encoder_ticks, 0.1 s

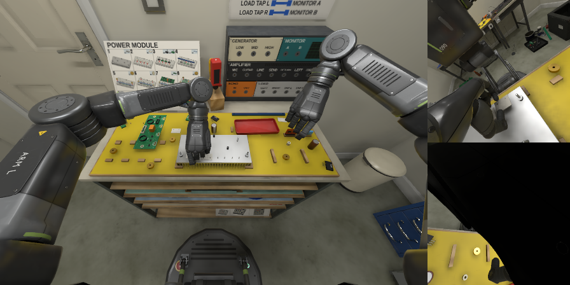R joints 97 48 -78 81 124 -115 -105, 443 -271 148, 0 0 -100, -86 50 0, 29, tips 16 16 107, 16 77 107, 6 43 74, -10 40 66, -21 39 59. L joints 94 19 -92 83 120 -104 -112, 410 66 54, 1 3 -100, 100 -1 1, 12, tips 17 -28 107, 18 -64 108, 6 -45 62, -10 -43 56, -22 -41 51. Torso joints 209. Base. Head 0 45. Camera 137 -1 487, 61 0 -79, 0 -100 0
3149,2598,1159,2975,3463,738,853,29,16,16,107,16,77,107,6,43,74,-10,40,66,-21,39,59,3122,2261,1004,2993,3416,865,769,12,17,-28,107,18,-64,108,6,-45,62,-10,-43,56,-22,-41,51,209,0,0,2048,2048,2560

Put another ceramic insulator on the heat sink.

3149,2597,1159,2975,3463,738,854,29,17,16,107,16,77,107,6,43,73,-10,40,65,-21,39,59,3124,2255,1000,2997,3405,865,774,0,17,-34,104,19,-57,105,6,-44,63,-10,-43,56,-21,-41,52,209,0,0,2048,2048,2560
